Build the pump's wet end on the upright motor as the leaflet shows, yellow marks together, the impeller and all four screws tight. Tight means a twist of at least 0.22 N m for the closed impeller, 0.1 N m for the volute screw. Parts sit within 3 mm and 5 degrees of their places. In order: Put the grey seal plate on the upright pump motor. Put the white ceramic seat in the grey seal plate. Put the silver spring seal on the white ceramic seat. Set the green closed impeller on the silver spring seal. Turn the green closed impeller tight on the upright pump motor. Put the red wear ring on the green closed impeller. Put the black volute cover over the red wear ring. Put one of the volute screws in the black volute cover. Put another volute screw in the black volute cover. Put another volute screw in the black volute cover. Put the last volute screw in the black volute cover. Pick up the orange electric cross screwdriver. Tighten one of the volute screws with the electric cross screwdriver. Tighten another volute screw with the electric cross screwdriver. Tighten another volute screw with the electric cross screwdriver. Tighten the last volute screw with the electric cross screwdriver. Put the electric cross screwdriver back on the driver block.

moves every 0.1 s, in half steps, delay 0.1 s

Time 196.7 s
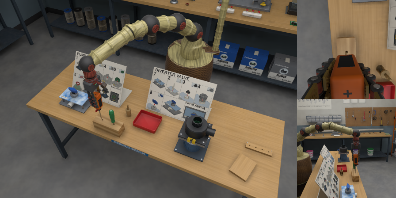C546 R420752491501600501543499590041e499667560

hold
R505492503
hold
hold
R505502503
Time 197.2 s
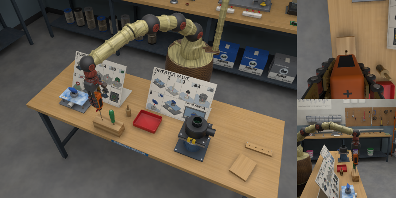C546 R420752491501600501543499590041e499666560

R504510505
R504516505
R504516505
R505522503
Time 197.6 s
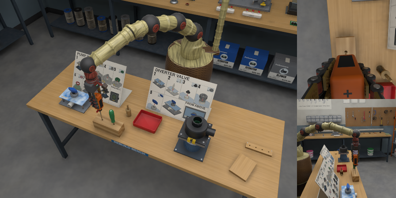C546 R421755492501600501543499590041e499667560

R503528502
R503540502
R503546502
R503540502
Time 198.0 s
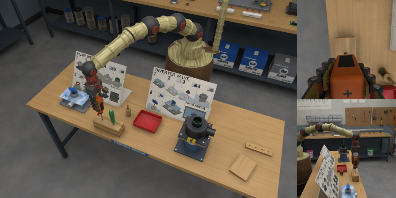C546 R421762492501600501543499590041e498669559

R502530504
R502518504
R503512502
R503502502
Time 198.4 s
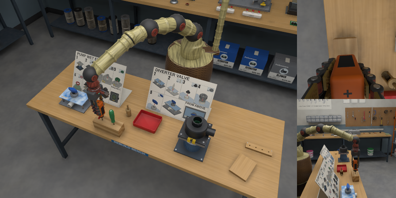C546 R421770492501600501543499590041e497673558

hold
hold
R503496502500498500518
hold
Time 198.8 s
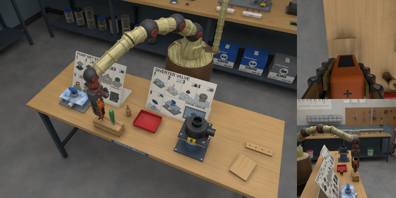C546 R421771492501600501543499590041e497673558

hold
hold
hold
hold
